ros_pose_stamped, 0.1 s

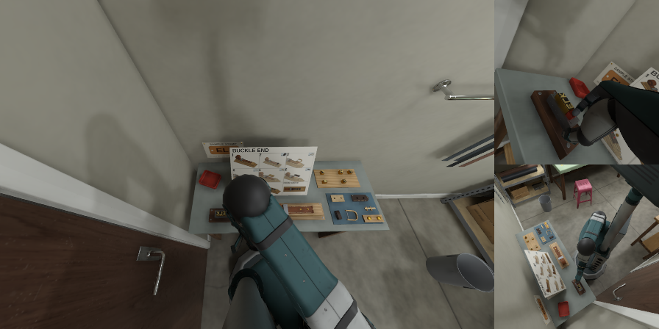R 13 427 64, -10 28 -95, 5 96 28, 17, tips 15 24 124, 15 67 125, 7 44 74. Base. Head 55 60. Camera -22 228 904, 29 41 -87, 82 -57 0
pose: {position: {x: 0.0128, y: 0.4266, z: 0.0641}, orientation: {x: -0.016, y: -0.988, z: -0.141, w: 0.053}}
gripper: {position: 0.0168}
thumb: {thumb_x: 0.0150, thumb_y: 0.0236, thumb_z: 0.1245}
index: {index_x: 0.0147, index_y: 0.0672, index_z: 0.1253}
middle: {middle_x: 0.0065, middle_y: 0.0437, middle_z: 0.0737}
base: {forward: 0.0000, left: 0.0000, turn_left: 0.000}
head: {pan: 0.961, tilt: 1.047}

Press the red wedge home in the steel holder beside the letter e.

pose: {position: {x: 0.0128, y: 0.4287, z: 0.0709}, orientation: {x: -0.031, y: -0.989, z: -0.130, w: 0.064}}
gripper: {position: 0.0112}
thumb: {thumb_x: 0.0152, thumb_y: 0.0231, thumb_z: 0.1245}
index: {index_x: 0.0163, index_y: 0.0560, index_z: 0.1231}
middle: {middle_x: 0.0065, middle_y: 0.0440, middle_z: 0.0736}
head: {pan: 0.959, tilt: 1.047}
